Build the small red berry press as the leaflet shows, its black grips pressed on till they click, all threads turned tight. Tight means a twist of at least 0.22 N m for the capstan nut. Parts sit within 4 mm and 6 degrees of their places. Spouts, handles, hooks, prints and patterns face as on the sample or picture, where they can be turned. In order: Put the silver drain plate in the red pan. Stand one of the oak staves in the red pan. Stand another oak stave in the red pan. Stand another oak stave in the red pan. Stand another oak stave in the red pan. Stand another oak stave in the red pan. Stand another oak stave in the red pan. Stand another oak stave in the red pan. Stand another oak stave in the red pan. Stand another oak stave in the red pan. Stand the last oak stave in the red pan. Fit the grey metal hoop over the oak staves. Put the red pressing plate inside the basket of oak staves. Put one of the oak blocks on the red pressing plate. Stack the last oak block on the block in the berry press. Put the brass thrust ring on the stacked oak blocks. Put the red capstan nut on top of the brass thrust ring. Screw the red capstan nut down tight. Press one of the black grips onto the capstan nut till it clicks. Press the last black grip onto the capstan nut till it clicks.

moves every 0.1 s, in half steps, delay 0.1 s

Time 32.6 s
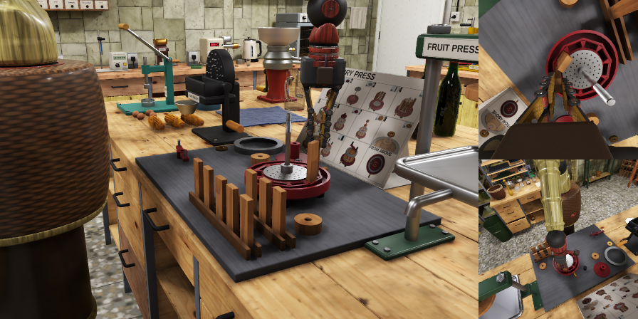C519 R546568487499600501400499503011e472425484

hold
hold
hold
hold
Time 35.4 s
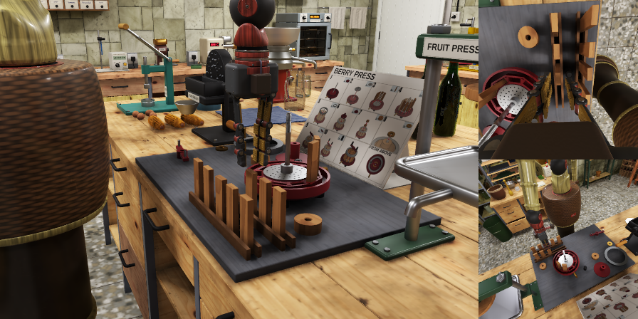C519 R507568453500600500410500455028e454410465

hold
hold
R498498502500498500500
Re516496496
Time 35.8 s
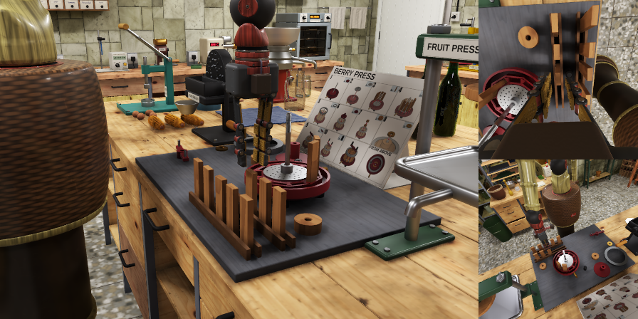C519 R508568453500600500410500455028e454410465

R498496500
hold
hold
R496506501
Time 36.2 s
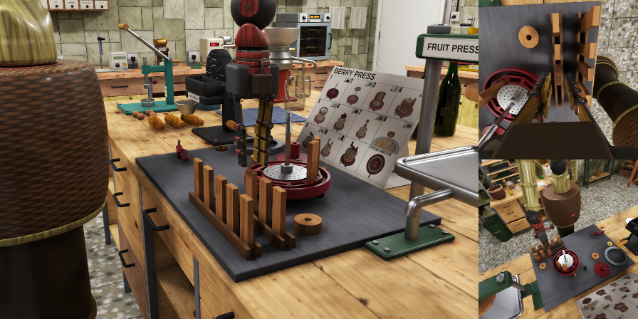C519 R508568453500600500411500455028e455409465

R496518501
R496528501
R498530500
R498528500
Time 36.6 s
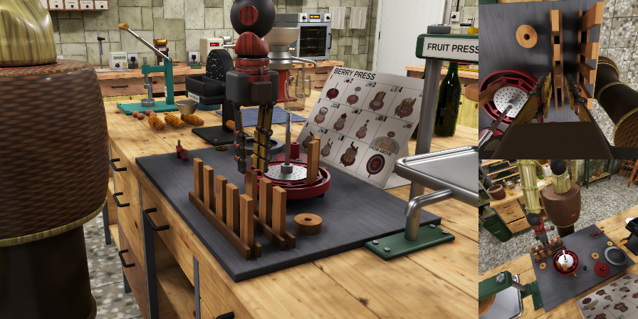C519 R508573453500600500411500455028e457412465

R498522500
R496510501
hold
hold
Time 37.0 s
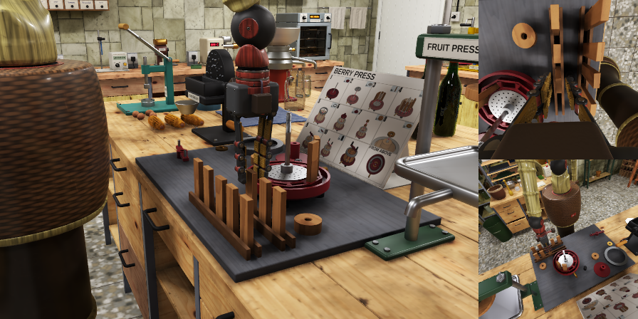C519 R508577453500600500411500455028e459416464

R496496501500502500472
R498498500
R498498500500500500500
hold
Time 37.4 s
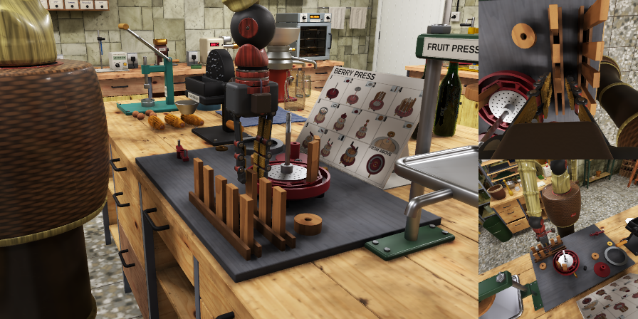C519 R508577453500600500410500456028e459416464

hold
hold
hold
hold
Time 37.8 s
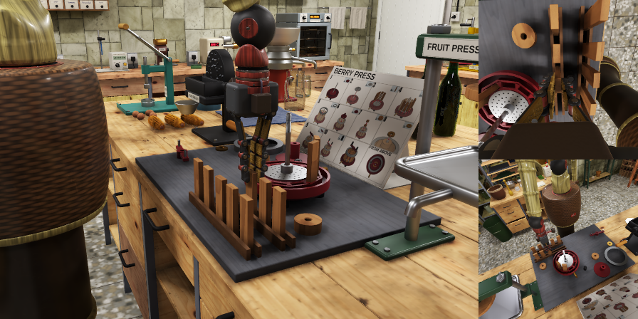C519 R508577453500600500411500455012e459416464

R498496500
hold
hold
hold
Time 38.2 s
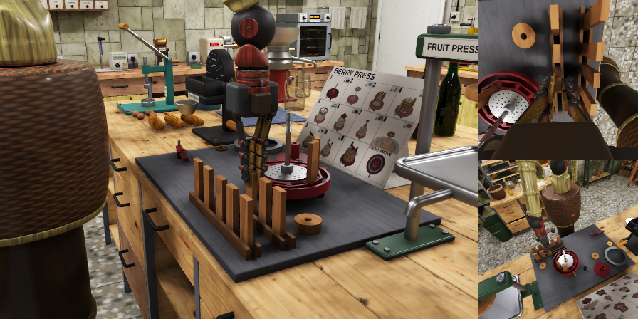C519 R508577453500600500411500455011e459416464

R498488500
R498476500
R498458500
R498442502500496500500
R512428510500472500500
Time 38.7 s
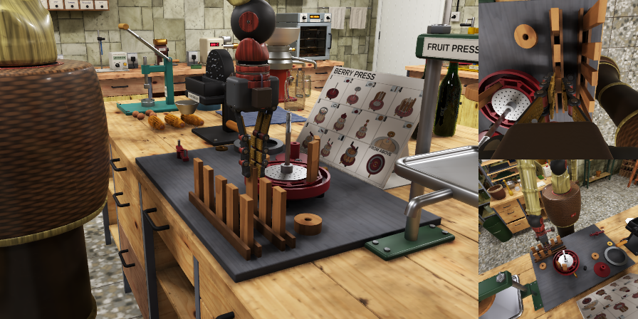C519 R508573453500600500411500455011e457413465

R528424522500444500500
R548430537500420500500
R564442547500406500500
R577462555500400502500
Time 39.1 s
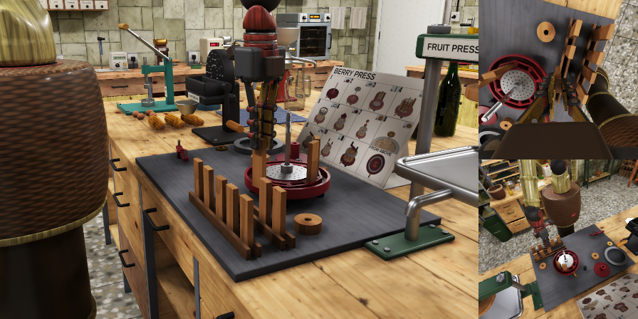C519 R513559457501600500430500428011e453405469

R582482558500400500500
R573510554502402500500
R557528544502408498500
R530538526502432498500
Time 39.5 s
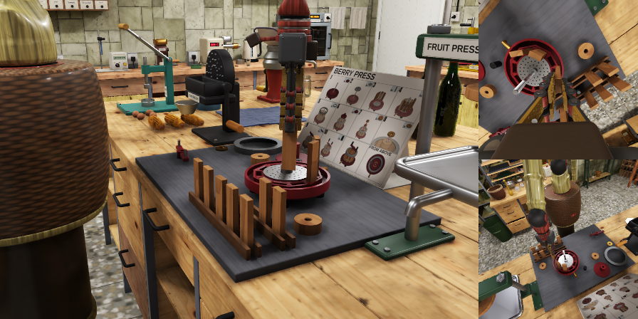C519 R531557469499600500501500400011e461411476

R510532511502456498500
R496520501500480498500
hold
hold
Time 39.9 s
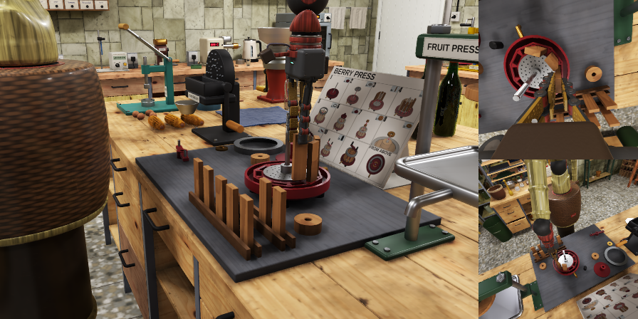C519 R534563471500600500528500404011e464415476

R498496500500500500500
hold
hold
R496498501
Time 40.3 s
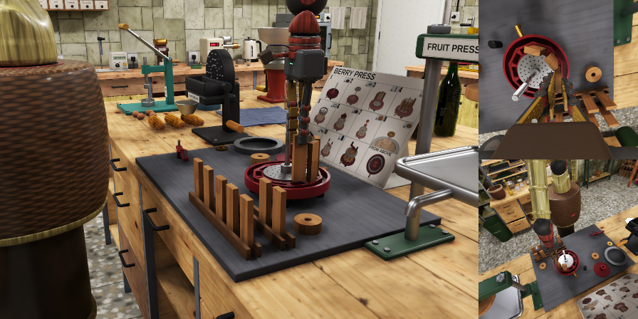C519 R534563471500600500529500404011e464415476

R496500501
R496504501
R496506501
R496506501
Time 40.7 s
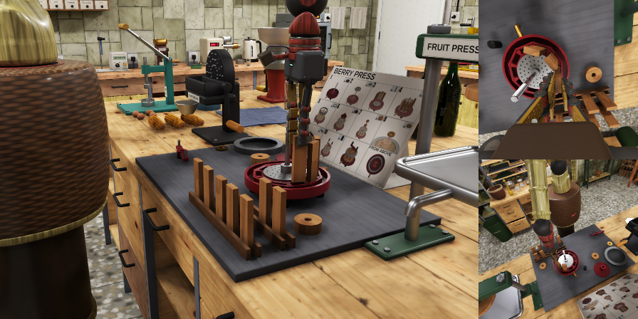C519 R534564471500600500528500404011e465415476

R498506500
R498506498
R496506499
R496506501
